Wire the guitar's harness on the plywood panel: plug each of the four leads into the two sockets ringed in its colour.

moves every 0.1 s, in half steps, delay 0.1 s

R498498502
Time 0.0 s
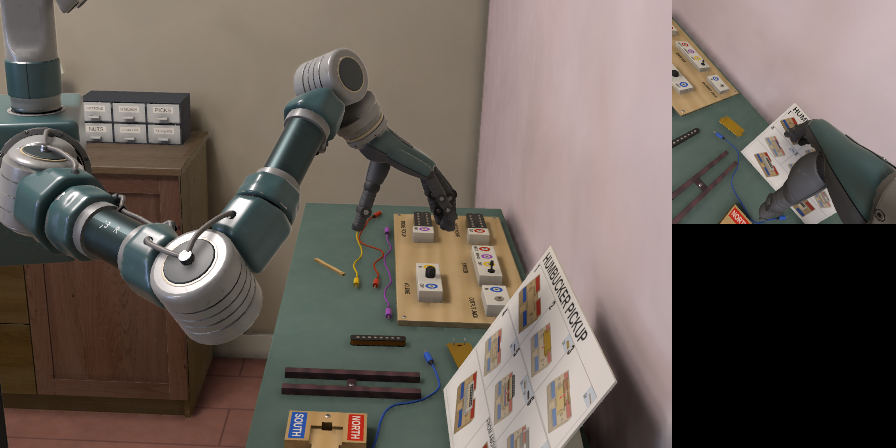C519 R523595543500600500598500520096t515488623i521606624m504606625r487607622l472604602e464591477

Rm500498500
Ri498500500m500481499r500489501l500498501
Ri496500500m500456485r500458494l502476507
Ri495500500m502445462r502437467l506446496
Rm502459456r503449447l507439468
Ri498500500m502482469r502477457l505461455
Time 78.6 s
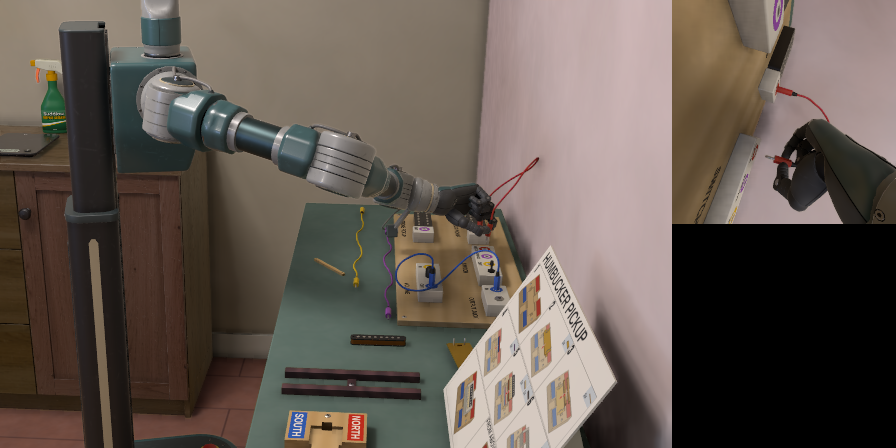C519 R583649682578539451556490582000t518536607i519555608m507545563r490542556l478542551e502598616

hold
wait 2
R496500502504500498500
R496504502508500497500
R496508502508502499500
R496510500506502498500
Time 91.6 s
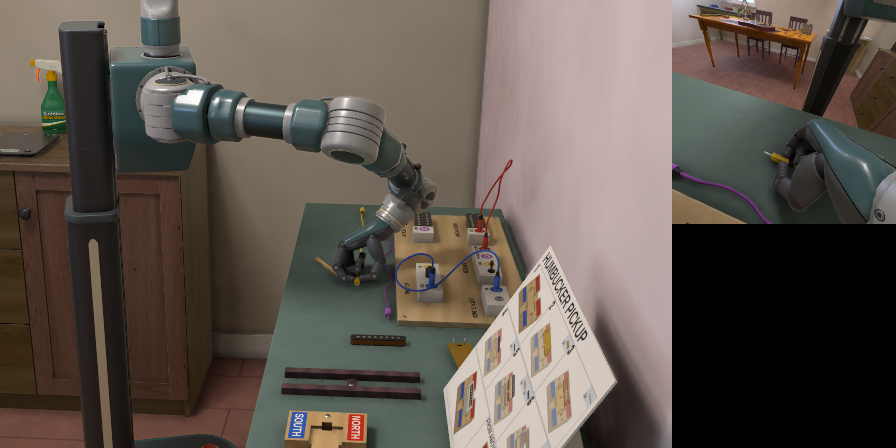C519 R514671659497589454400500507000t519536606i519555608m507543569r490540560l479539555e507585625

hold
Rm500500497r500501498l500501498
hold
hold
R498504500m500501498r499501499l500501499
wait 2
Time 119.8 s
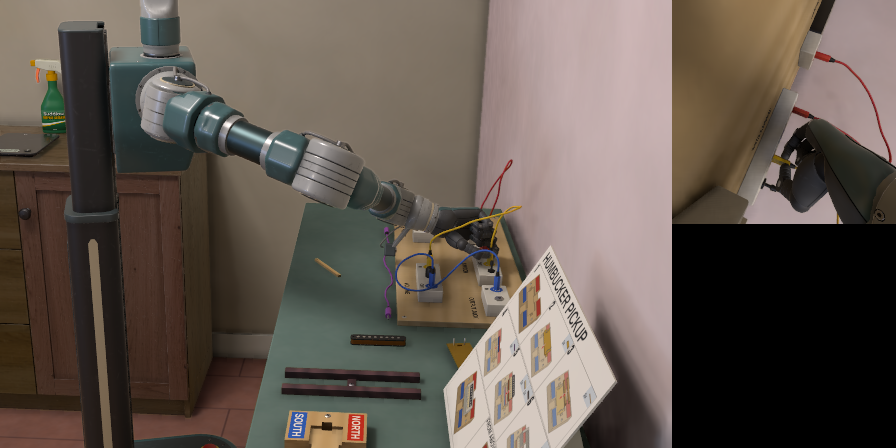C519 R580656663569538438566502575000t514536606i519555609m507545563r490543555l478542551e497599608

hold
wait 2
Rt503512493i503487492
R498498500t499500500i500499500
Rt500499500i500501500
R498498500t500498500i500502500
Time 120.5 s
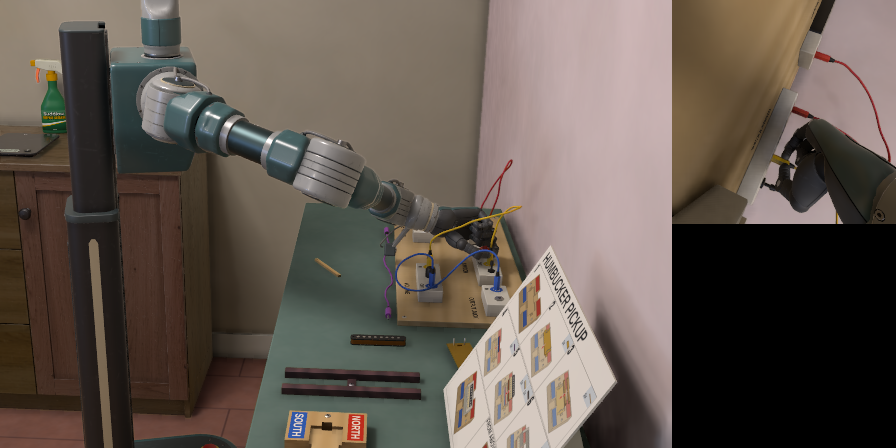C519 R580655663569538438566502575000t515536606i519555609m507545563r490543555l478542551e497598608

R498498502t500498500i500502500
R496496502t500497500i500502500
Rt500491501i499510499m500499504r500498504l500499503
Rt501492500m500499506
Rt502496500i499507499m500500506r500498507l501498506
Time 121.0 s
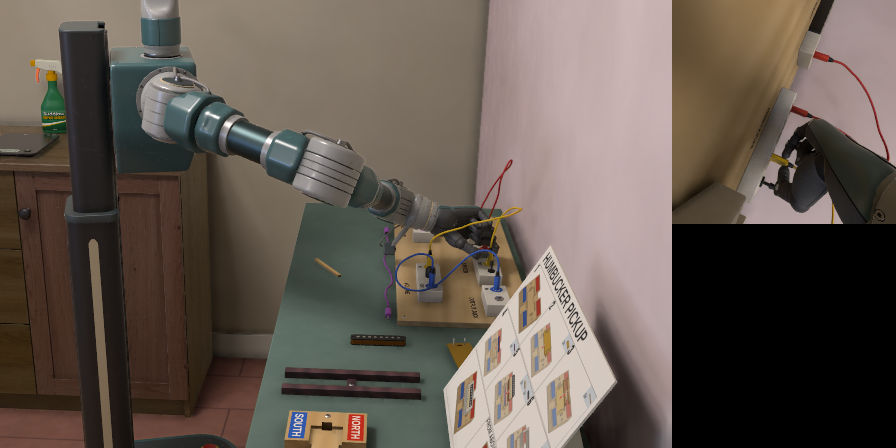C519 R580655662569538438566502575007t515530606i518560609m507545564r490543556l478541551e497598608

Rt502501500m499500506r500500504
Rm499500505r500500504l500500503
Rm500499504l500500502
R494496504i500499500r500500502l500500502
R490490505
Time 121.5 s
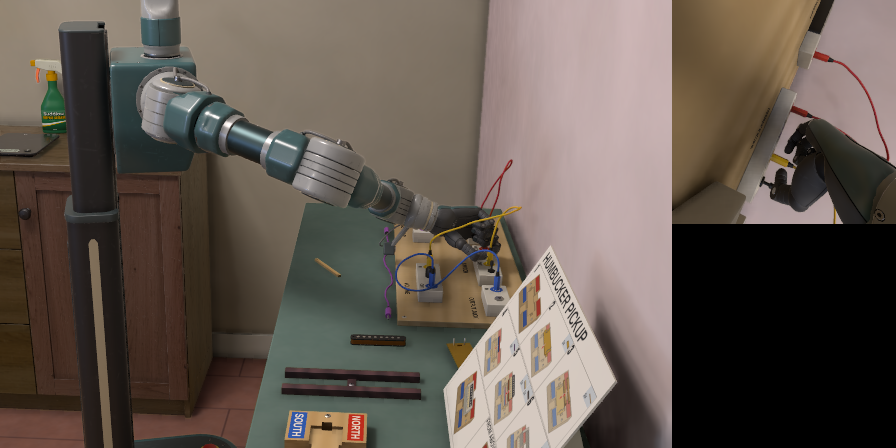C519 R580655662569538438566502575013t517527606i517567608m506544573r490541564l478540558e497598608

R483482507m500500501r500499501
R479474509r500499501
R475458510502502500500
R471440512506504502500
R461426519516508507500
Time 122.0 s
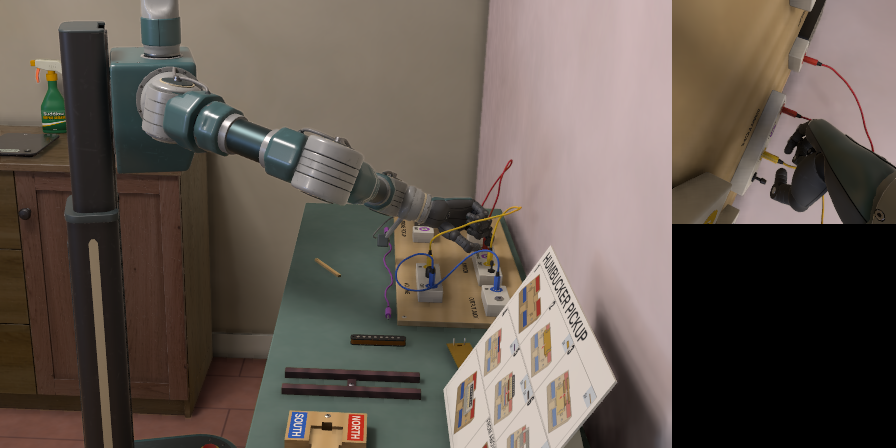C519 R576650664569539438566502575012t517528606i517566608m506543574r490540565l478539559e496596606

R452424529525512512500e497466490
R451436537531514512500e502470498
R455452541533516512500
R459470541533516514500
R461476541533516514500
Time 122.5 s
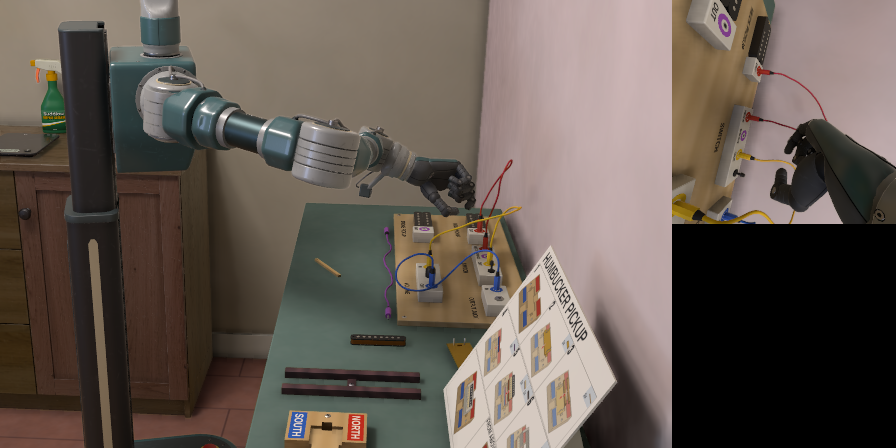C519 R565635671559557443573492567012t517528606i517566608m506543574r490540566l478539559e496590605

R461484541533516514500
R463488541533518514500
R465492542533518514500
R465496542533516514500
R465500542533516512500
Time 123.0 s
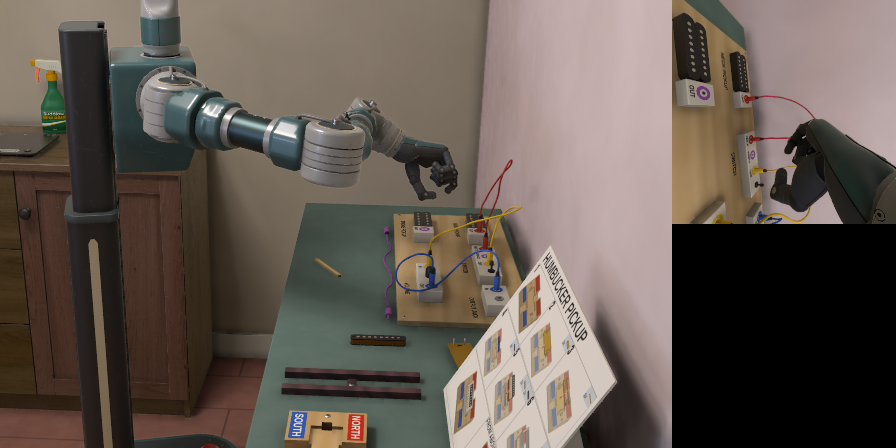C519 R555632682542579456584484552012t517528606i517566608m506543574r490540566l478539559e499591609

R467502542533516512500e507510513
R467504544533516514500e507512513
R467506544533516514500e507514515
R467510544533516514500e505520512
R467514544535516513500t500497500i500503500e501524508
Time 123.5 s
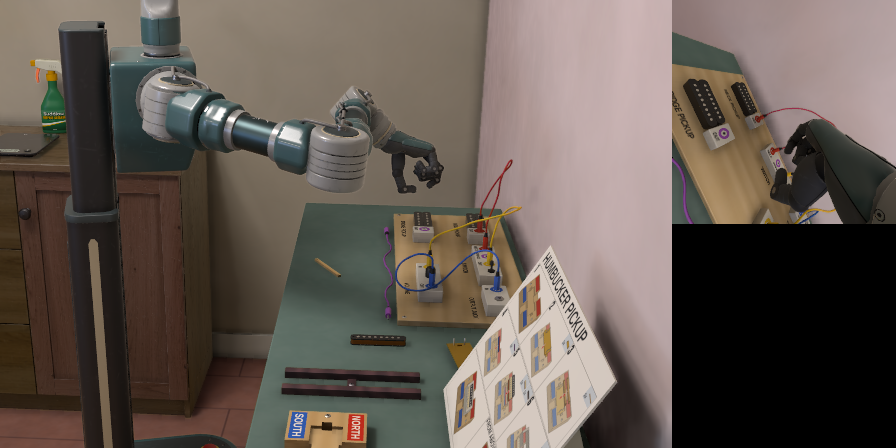C519 R546633693527594477592482535012t517528606i517566608m506543574r490540566l478539559e501594613

R469516546535516513500t499492500i499508500
R467520546533514512500t498488502i498513502
R468522548533514514500t497484510i498516510
R468526548533516514500t498488511i499509510
R468530550533516514500i500507507
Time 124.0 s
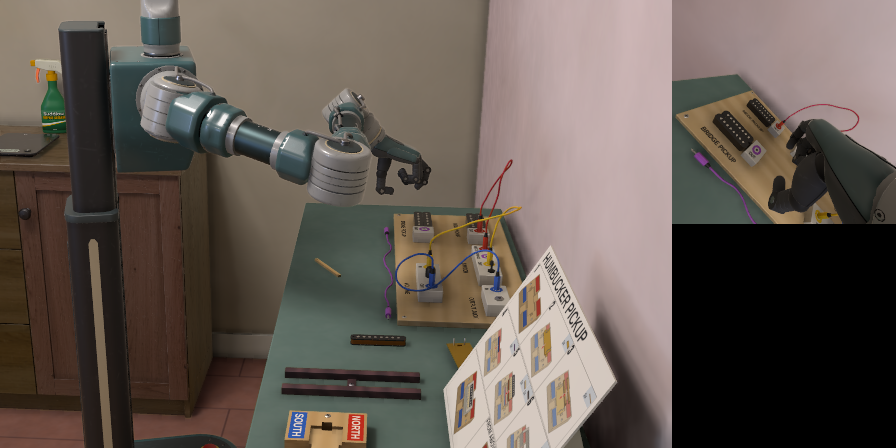C519 R538638705514599504597485517031t515516610i515580612m506543574r490540566l478539559e502601616

R468536550533516512500
R468544554533516512500t501499501e495544516
R468552556533516512500e491552517
R472558552529514512500e488554521
R479558547521510510500t500499500
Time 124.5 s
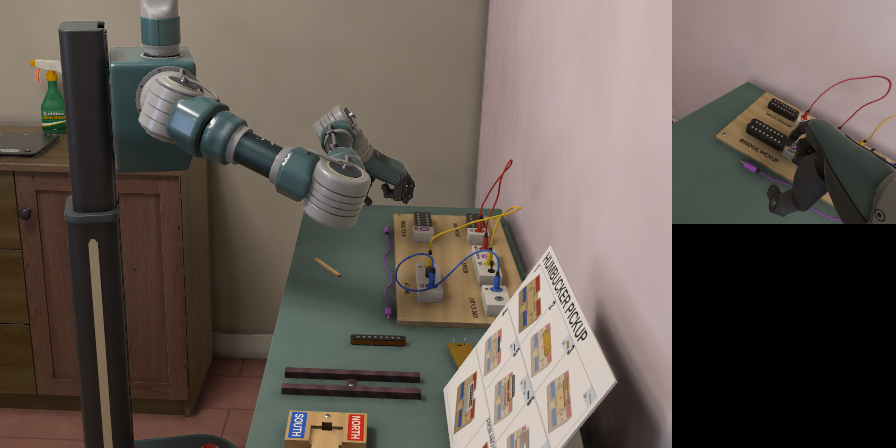C519 R530648719505595531600495500042t515508618i515587619m506543574r490540566l478539559e501613621

R485550535514506505500
R490538523
R493526514504502500500
R495516508
R498506504500500500500
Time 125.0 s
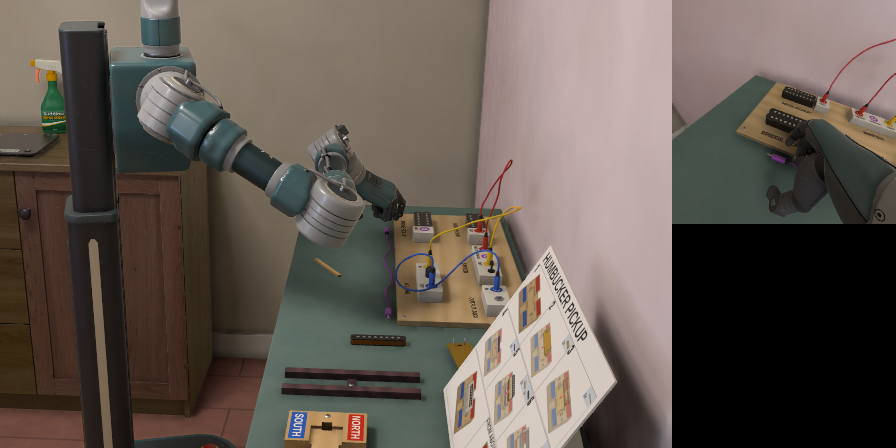C519 R527659728502591542600500495043t515507618i515587619m506543574r490540566l478539559e498623626

hold
hold
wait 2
R498508502500498500500
R498518504
R494522504500498500500
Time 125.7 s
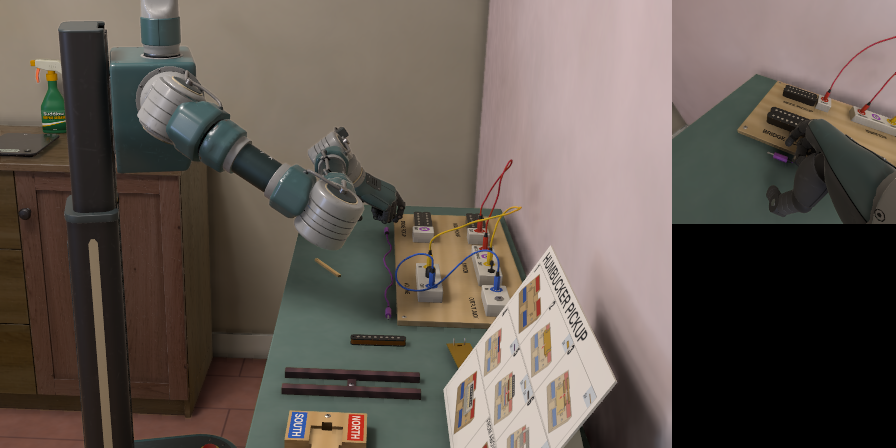C519 R527661728502591542600500495043t515507618i515587619m506543574r490540566l478539559e498623626

R490518503
R488516501
R484516501
R480514503
R480510503
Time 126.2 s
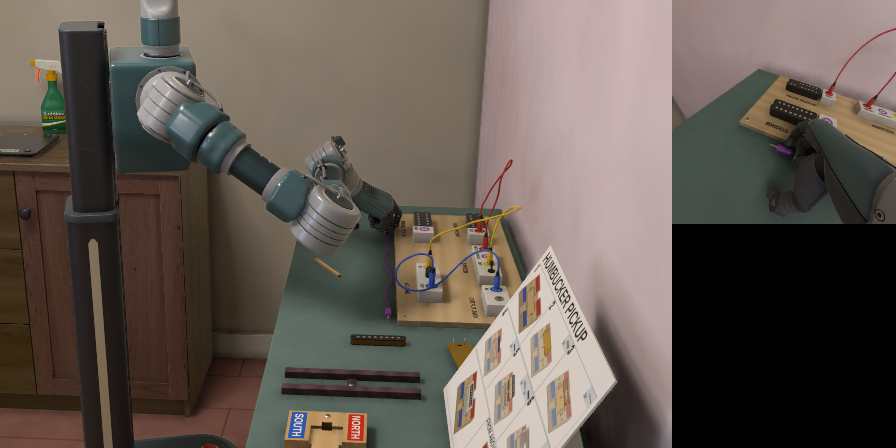C519 R525666728501591542600500496043t515507618i515586619m506543574r490540566l478539559e496626626

R476504502e498500500
R476502502
R478500502
R482500503t500502497i500496496
R488498501t501509489i501491489
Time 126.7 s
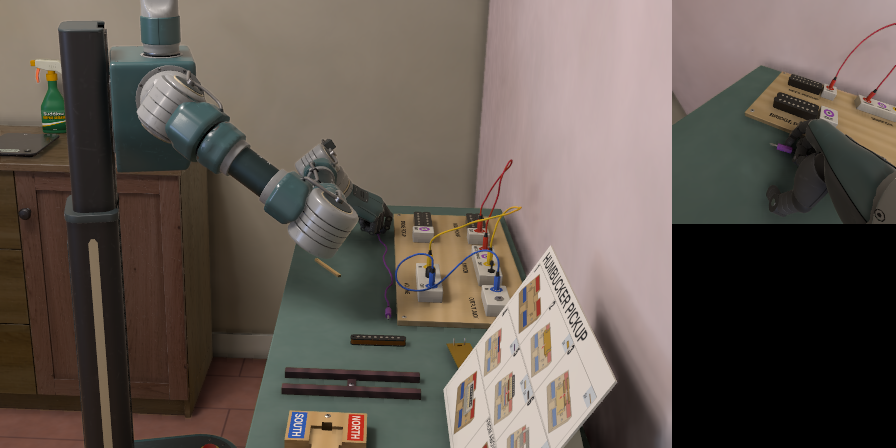C519 R520667729501591542600500496043t515507618i515587619m506543574r490540566l478539559e495627626

R494496502502500500500t501512489i501488490
R500492502t501511492i501489493
R502492500502500498500t501509497i501490498
R502490500502500498500t501504499i501494499
R502492500504500500500t500501500i500495500
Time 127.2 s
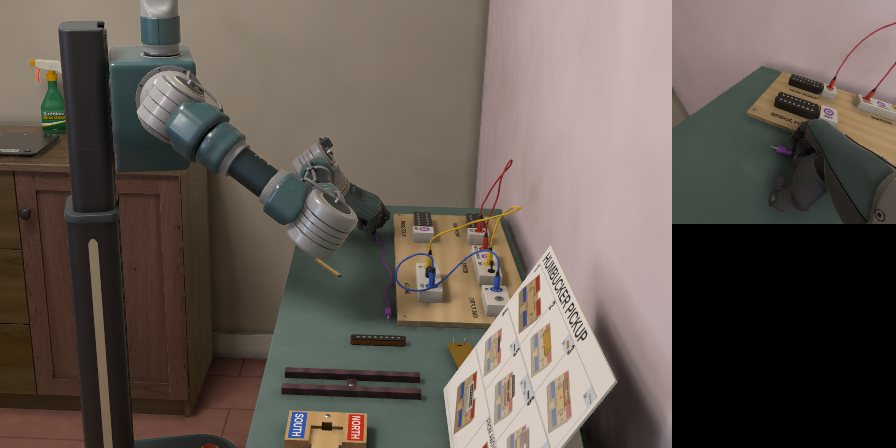C519 R519666729502590543600500496021t517521607i517571608m506543574r490540566l478539559e495627626

R504492500i500498500
R506494498502500500500t500501500
R506494500502500498500t500504500
R504494500t500503499i500496499
R504496500502500500500t501511496i502488495m500500497r500500498l501500498
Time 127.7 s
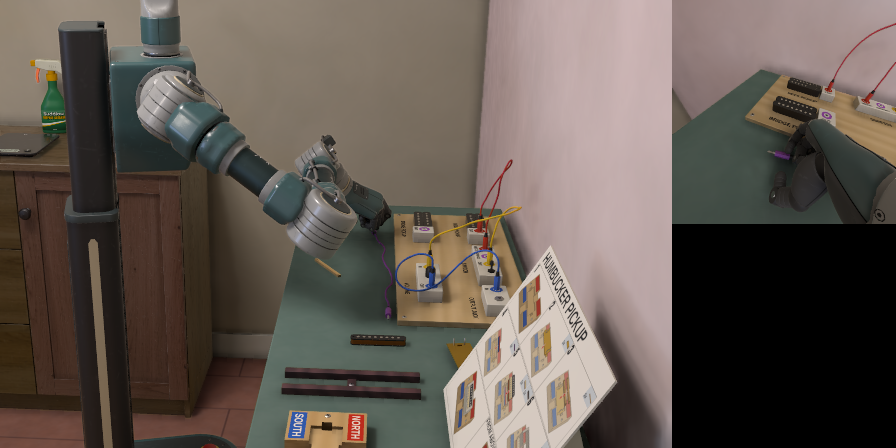C519 R520664729502589546600500496016t517524607i517567608m506543574r490540566l478539559e495627624

R504496500t500501500i500499500m500501500r500500501l501500500
R502496500t500500501i499504502m500500501r500500501
Ri499507503m500500502
hold
hold
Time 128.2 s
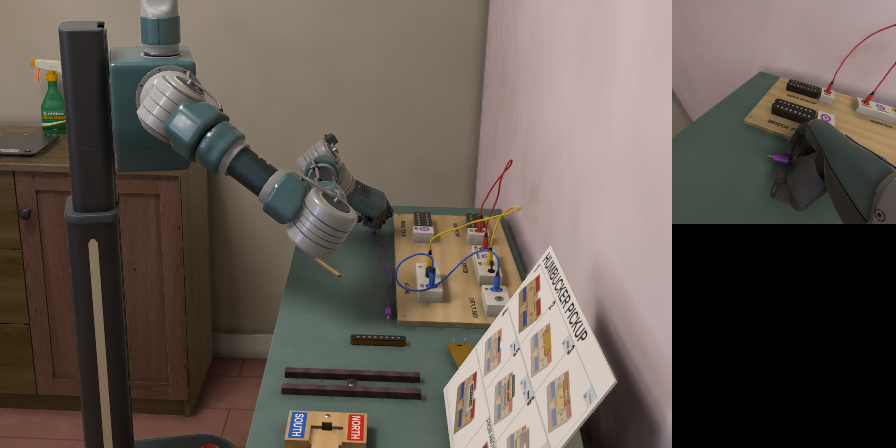C519 R521663728501589546600500496012t517528606i517566608m506543574r490540566l479539559e495626624

hold
R510508501500488494500
R520516499501478488500
R520526497501480488500
R510528499501486492500e495498484
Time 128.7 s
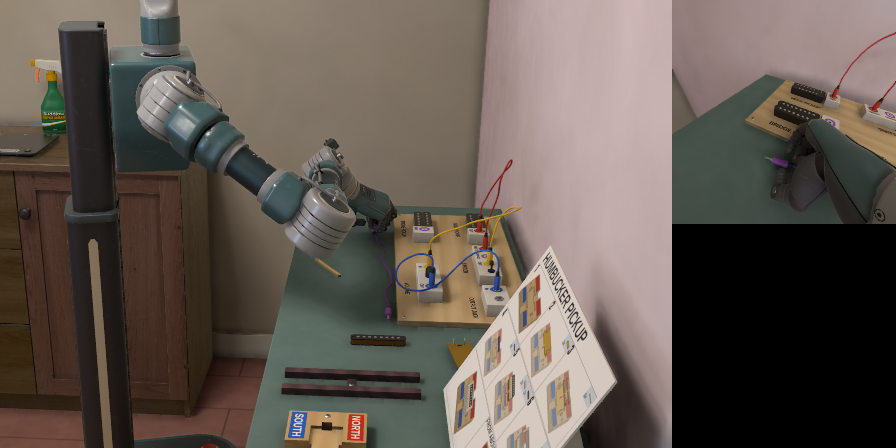C519 R524665728502588547600495506012t517528606i518566608m506543574r490540566l479539559e494626622

R504526500
R502516502
R498508502
hold
R498502502500500500500t500502501i500497500
Rt500504501i500495500
